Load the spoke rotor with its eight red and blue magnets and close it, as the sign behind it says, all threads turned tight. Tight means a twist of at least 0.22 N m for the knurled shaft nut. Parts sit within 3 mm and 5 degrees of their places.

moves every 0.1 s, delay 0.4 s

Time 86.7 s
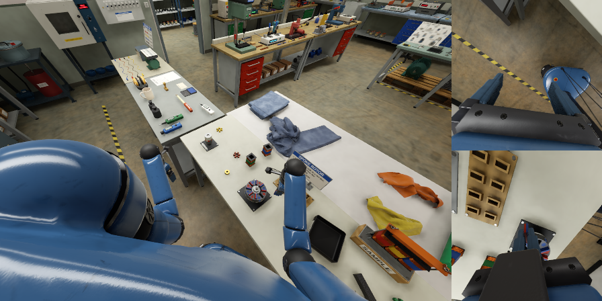C551 R562685330500600500442500419008e559650254 L420686354498600506588504453094e451654281

R496504500500505501500
R500507500
R500508499
R500505500
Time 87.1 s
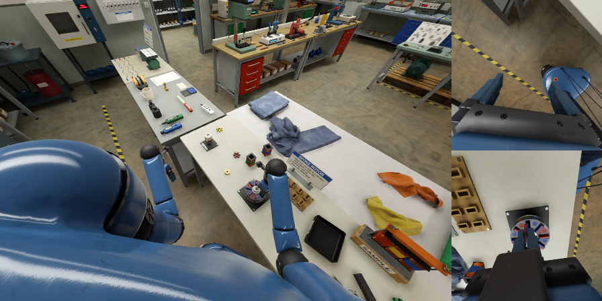C551 R551686330500600500419500441008e555650254 L420686354498600506588504453094e451654281

hold
hold
hold
R500501499
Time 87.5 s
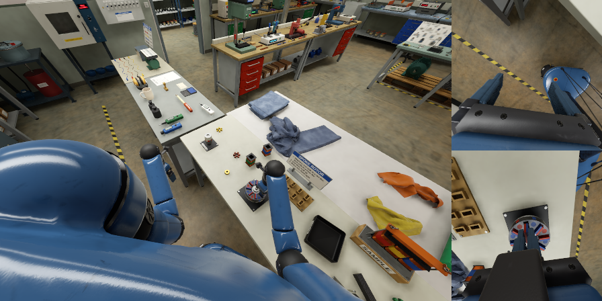C551 R551689330500600500419500442008e555650253 L420686354498600506588504453094e451654281

R501503499
R500507500
R500511500
R500515500
R500516500
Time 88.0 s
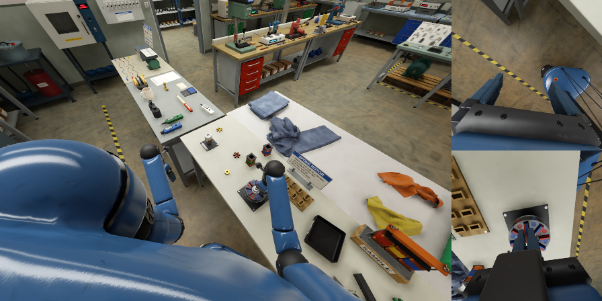C551 R551689330500600500419500442008e555650253 L420686354498600506588504453094e451654281

R500517500
R500515500
R500510499
R500506500
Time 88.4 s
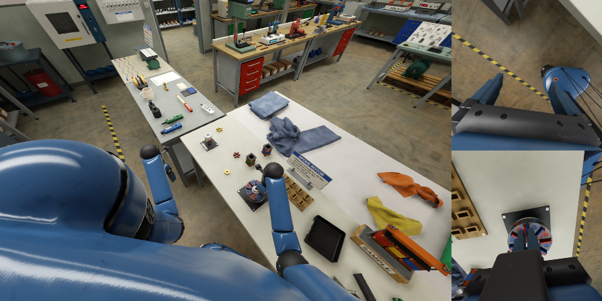C551 R551694330500600500419500442008e555651252 L420686354498600506588504453094e451654281

R500503500
R500499500
R500498500
hold
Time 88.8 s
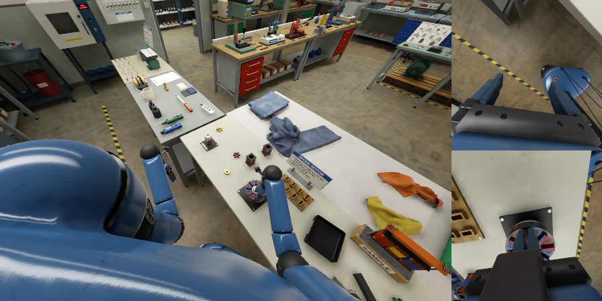C551 R551698331500600500419500442008e555651252 L420686354498600506588504453094e451654282

hold
hold
R500498500501500500510
hold
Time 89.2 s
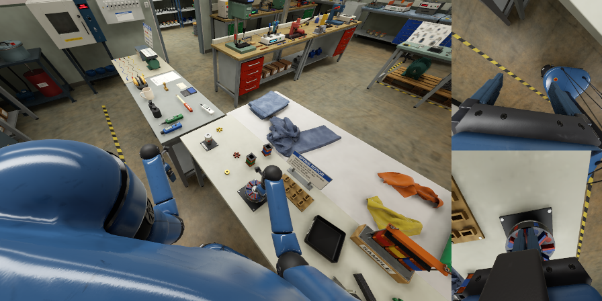C551 R551698330500600499419500442008e555651251 L420686354498600506588504453094e451654281

R500499500500500500500
hold
R500497499
R500491499
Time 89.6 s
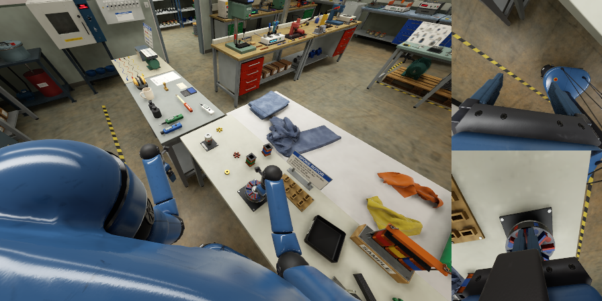C551 R551698330500600500419500442008e555651251 L420686354498600506588504453094e451654281

R500483499
R500473500
R502474499501500500538
R505483496503500500500
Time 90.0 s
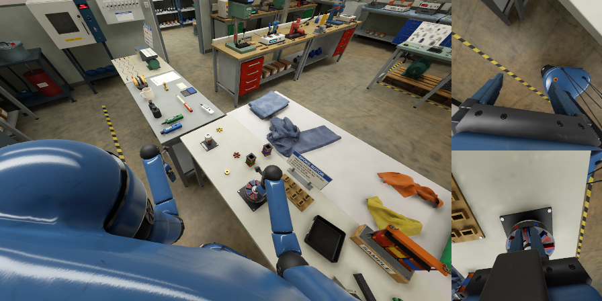C551 R551696330500600500419500442018e555651251 L420686354498600506588504453094e451654281

R514493489507500499500
R527498480514499497500
R538500470518499495500
R545499463519498494500
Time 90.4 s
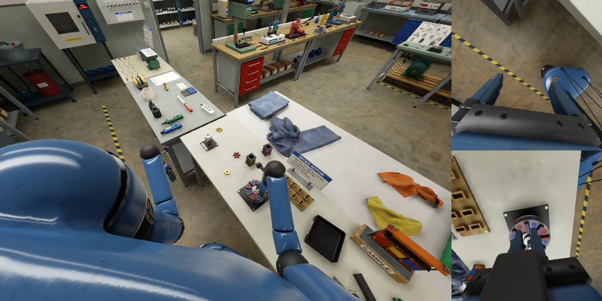C551 R552686329500600503419501442018e555651251 L420686354498600506588504453094e451654281

R548498460514497492500
R549499459506497491500
R548500459500497491500
R548501458496496491500
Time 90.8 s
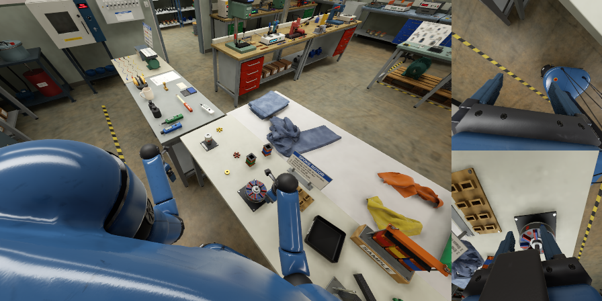C551 R567686318506596527421521443056e557656227 L420686354498600506588504453094e451654281

R548501457494494491500
R549501456494493491500
R549500455493493491500
R549500455492492491500
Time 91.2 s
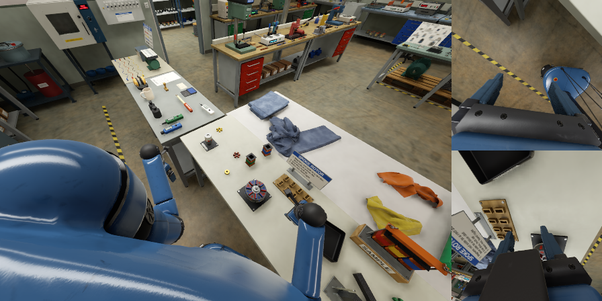C551 R586685302515594532426532441056e552655210 L420686354498600506588504453094e451654281

R549501456491491493500
R548501456489490497500
R548501456489490497500
R549501456491490494500
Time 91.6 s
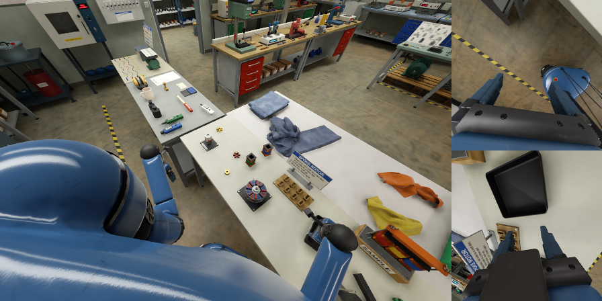C551 R607685282524594525437535430056e544654209 L420686354498600506588504453094e451654281

R550500455492490491500
R550500455493490491500
R549500456492490492500
R550499456491491494500
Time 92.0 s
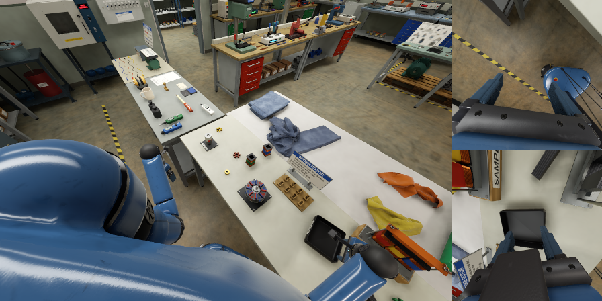C551 R628685262527595516451528417056e546655217 L420686354498600506588504453094e451654281

R550499456491493495500
R550500455491494496500
R549500455491494497500
R549500455492495498500
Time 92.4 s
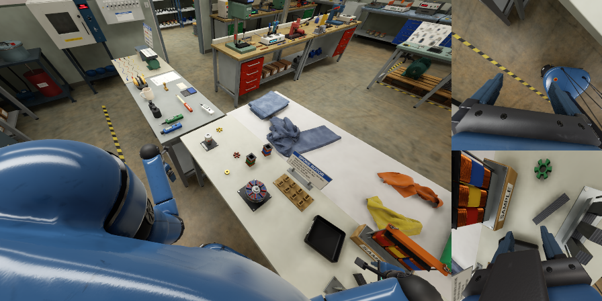C551 R649685243537592511468524408056e555656222 L420686354498600506588504453094e451654281

R549499455492497498500
R548499455492498498500
R547501457492499498500
R546505459493500498500
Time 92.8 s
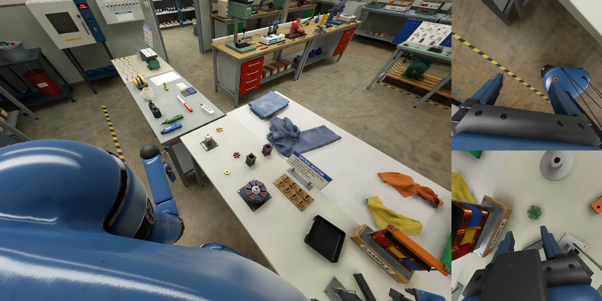C551 R670685223541591503478513403056e572654222 L420686354498600506588504453094e451654281

R538512466496500499500
R525522477498500500500
R514528488
R506530496499500499500
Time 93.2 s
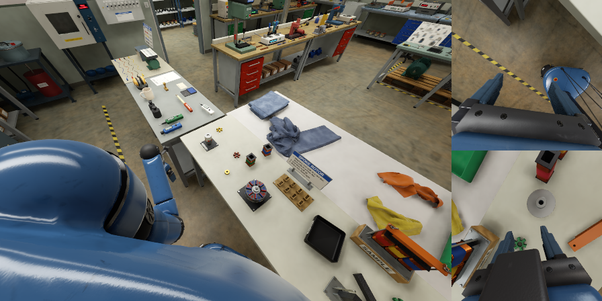C551 R690686204543590494481503402056e589649217 L420686354498600506588504453094e451654281

R502525500
R500516501
R500507501
R500503500
